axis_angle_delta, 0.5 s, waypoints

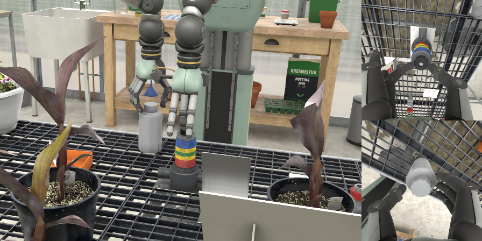R 353 -165 902, -1 0 -100, 59 -81 0, 62, tips 0 -42 145, 23 37 147, 0 38 147, -23 37 147. L 551 -7 934, 0 0 -100, -100 -2 0, 28, tips 0 22 144, 23 -86 142, 0 -23 147, -23 -80 145. Base. Camera 1621 218 1337, -92 -20 -34, -23 97 4

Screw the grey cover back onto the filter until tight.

right position: 0.0 0.1 -0.2; rotation: 0.11 0.12 0.99 0.5; gripper: 2.3; thumb: 0.0 1.7 0.0; index: 0.0 -1.6 0.0; middle: 0.0 -1.6 0.0; ring: 0.0 -1.7 0.0
left position: -2.1 6.2 5.0; rotation: 0.00 -0.01 1.00 22.7; gripper: 5.8; thumb: 0.0 1.7 0.0; index: 0.0 -1.6 -1.1; middle: 0.0 -1.5 -0.1; ring: 0.0 -1.9 -1.3
base: 0.0 0.0 0.0
